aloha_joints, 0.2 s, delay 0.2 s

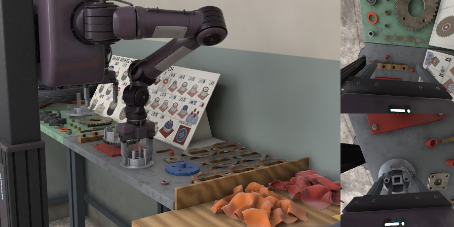R joints 90 19 -130 128 -57 -23 107, 243 -90 20, 0 0 -100, 100 -9 0, 74. L joints 116 86 -127 131 -80 -6 44, 322 335 134, 0 0 -100, 100 1 0, 110. Torso joints 761. Base. Camera -521 -1466 508, 53 82 -21, 84 -54 0
[2.030, 1.502, -2.218, 2.282, -1.402, -0.103, 0.767, 1.00, 1.577, 0.334, -2.264, 2.236, -0.992, -0.403, 1.874, 0.68, 0.761, 0.000, 0.000, 0.000]

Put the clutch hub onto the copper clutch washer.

[2.032, 1.504, -2.216, 2.282, -1.405, -0.101, 0.766, 1.00, 1.696, 0.243, -2.085, 2.280, -1.117, -0.215, 2.034, 0.59, 0.760, 0.000, 0.000, 0.000]
